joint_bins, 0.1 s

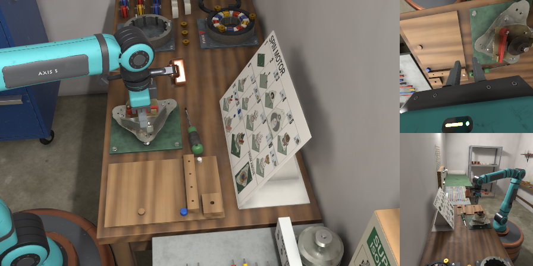R joints 2 -18 116 0 82 15, 474 -11 965, 0 0 -100, 29 96 0, 26. Camera 233 -841 1801, 30 62 -73, 89 -46 -1

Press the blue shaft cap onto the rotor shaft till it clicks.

139 130 128 128 126 113 61
